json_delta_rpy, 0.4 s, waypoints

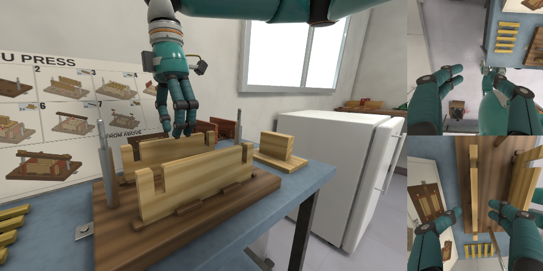R 460 -188 115, -5 -1 -100, -100 -2 5, 48, tips 0 -33 145, 12 32 147, -12 32 147. L 375 242 274, 0 0 -100, 0 -100 0, 44, tips 0 31 146, 12 -30 147, -12 -30 147. Base. Head -36 15. Camera 177 -55 180, 78 -57 -26, -59 -81 0

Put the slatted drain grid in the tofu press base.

{"right": {"position": {"x": -33.0, "y": 64.2, "z": 33.6}, "rotation": {"roll": -0.3, "pitch": -0.4, "yaw": 0.0}, "grip": 1.00, "thumb": {"thumb_x": 0.0, "thumb_y": -40.4, "thumb_z": 0.4}, "index": {"index_x": 0.0, "index_y": 39.9, "index_z": 0.0}, "middle": {"middle_x": 0.0, "middle_y": 39.7, "middle_z": 0.0}}, "left": {"position": {"x": 0.1, "y": 0.9, "z": -0.4}, "thumb": {"thumb_x": 0.0, "thumb_y": 0.3, "thumb_z": 0.3}, "index": {"index_x": 0.0, "index_y": -0.4, "index_z": 0.1}, "middle": {"middle_x": 0.0, "middle_y": -0.4, "middle_z": 0.1}}, "base": {"forward": -0.1, "left": 0.1, "turn_left": 0.0}}
